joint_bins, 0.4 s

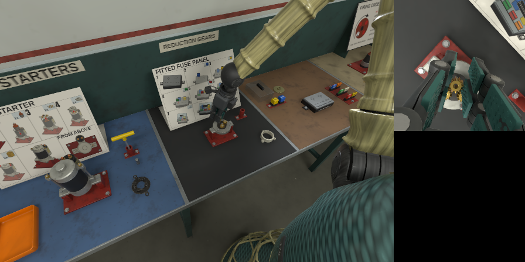R joints 169 34 -14 135 -68 -28 50, 523 -428 124, 19 -4 -98, -22 -97 0, 19. Torso joints 564. Camera 354 150 730, 27 -58 -77, -91 -42 -1

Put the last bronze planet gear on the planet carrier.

121 126 126 128 122 136 132 0 128
